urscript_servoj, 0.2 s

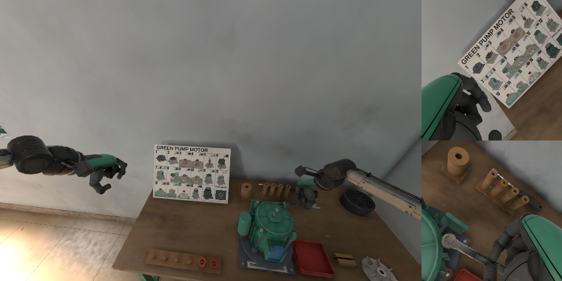R joints 50 56 -63 86 67 -67 26, 483 -299 215, -39 7 -92, 92 5 -39, 0, tips 18 35 106, 19 54 107, 7 45 62, -11 41 101, -22 42 51. L joints 33 105 -46 128 78 -38 25, 388 350 371, 0 0 -100, -98 21 0, 15, tips 17 -26 106, 18 -68 108, 6 -44 74, -10 -40 66, -21 -39 59. Torso joints 436. Base. Camera 90 10 756, 83 9 -55, 11 -99 0
servoj([0.8773, 0.9755, -1.0993, 1.4925, 1.1771, -1.1643, 0.4532]) # right
rq_move(255) # right
set_thumb([0.018, 0.035, 0.106]) # right
set_index([0.019, 0.054, 0.107]) # right
set_middle([0.007, 0.045, 0.062]) # right
set_ring([-0.011, 0.041, 0.101]) # right
set_little([-0.022, 0.042, 0.051]) # right
servoj([0.5723, 1.8383, -0.7949, 2.2376, 1.3554, -0.6550, 0.4348]) # left
rq_move(216) # left
set_thumb([0.017, -0.026, 0.106]) # left
set_index([0.018, -0.068, 0.108]) # left
set_middle([0.006, -0.044, 0.074]) # left
set_ring([-0.010, -0.040, 0.066]) # left
set_little([-0.021, -0.039, 0.059]) # left
set_torso([0.436])
set_base([0.000, 0.000, 0.0000])

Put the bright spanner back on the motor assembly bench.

servoj([0.8820, 0.9792, -1.0956, 1.4994, 1.1797, -1.1730, 0.4550]) # right
set_thumb([0.018, 0.039, 0.104]) # right
set_index([0.020, 0.051, 0.106]) # right
set_ring([-0.011, 0.042, 0.101]) # right
set_little([-0.021, 0.041, 0.052]) # right
set_thumb([0.017, -0.026, 0.107]) # left
set_little([-0.021, -0.040, 0.059]) # left
